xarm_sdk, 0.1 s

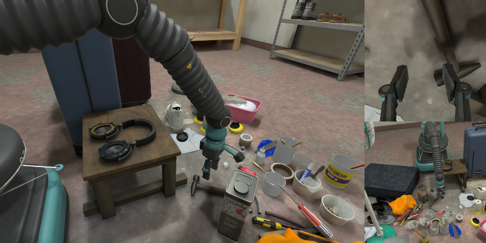R 736 31 59, 0 0 -100, -86 -51 0, 50. Camera 420 -386 585, 36 77 -53, 91 -40 3
arm.set_servo_cartesian([735.5, 31.1, 59.3, -179.8, -0.3, -59.6])
arm.set_gripper_position(441)

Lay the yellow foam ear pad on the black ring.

arm.set_servo_cartesian([723.1, 19.1, 59.1, -179.9, -0.3, -50.6])
